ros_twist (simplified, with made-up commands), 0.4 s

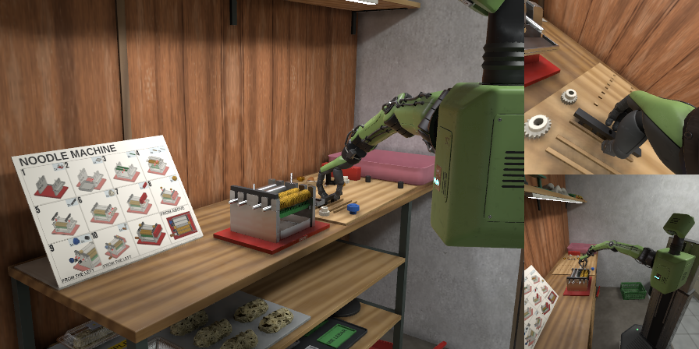R 256 -813 41, 1 -1 -100, 84 -54 1, 26, tips 15 26 124, 24 68 126, 6 67 126, -10 40 66. Base. Camera 348 805 469, 8 -97 -22, -100 -8 0

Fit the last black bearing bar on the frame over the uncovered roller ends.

twist: {linear: {x: -0.001, y: 0.001, z: -0.003}, angular: {x: 0.00, y: 0.00, z: 0.00}}
gripper: {position: 0.016}
thumb: {thumb_x: 0.000, thumb_y: 0.014, thumb_z: 0.000}
index: {index_x: 0.000, index_y: -0.016, index_z: 0.000}
middle: {middle_x: 0.000, middle_y: -0.014, middle_z: 0.000}
ring: {ring_x: 0.000, ring_y: 0.000, ring_z: 0.000}
cmd_vel: {linear: {x: 0.000, y: 0.000}, angular: {z: 0.000}}
